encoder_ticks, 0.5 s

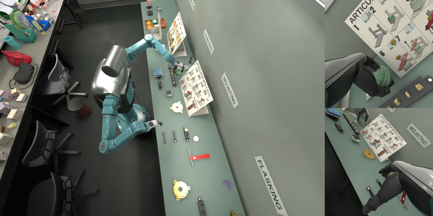R joints 18 76 22 123 96 -84 -2, 418 -362 169, 0 0 -100, 82 57 0, 96, tips 15 -12 123, 21 106 124, 4 106 125. L joints 108 50 -93 104 61 -77 71, 596 255 108, -1 -1 -100, -97 -23 1, 52, tips 15 -11 124, 21 -77 125, 4 -79 125. Torso joints 226. Base. Camera 546 -679 1168, -7 44 -90, 100 8 -3
2253,2918,2300,3448,3135,1088,2028,96,15,-12,123,21,106,124,4,106,125,3279,2620,988,3233,2738,1169,2852,52,15,-11,124,21,-77,125,4,-79,125,226,0,0,2048

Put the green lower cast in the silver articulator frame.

2252,2917,2300,3448,3134,1088,2028,96,15,-12,123,21,106,124,4,106,125,3238,2670,979,3018,2782,1328,2626,37,16,-36,120,20,-61,122,4,-70,123,226,0,0,2048
